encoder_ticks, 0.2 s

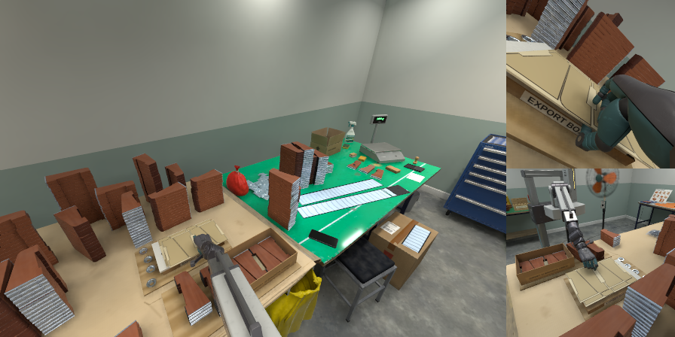R joints 20 68 83 42 -12 -45, 721 -194 47, 38 -6 -92, 91 -17 38, 17, tips 17 23 104, 17 74 105, 6 36 86, -8 31 79, -18 33 71. Torso joints 696. Base. Camera 19 107 904, 63 -62 -48, -70 -71 0
2273,2827,83,2521,1906,1532,17,17,23,104,17,74,105,6,36,86,-8,31,79,-18,33,71,696,0,0,2048

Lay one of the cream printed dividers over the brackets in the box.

2274,2831,79,2511,1903,1543,11,17,27,104,18,70,105,6,37,86,-8,31,78,-18,33,71,696,0,0,2048
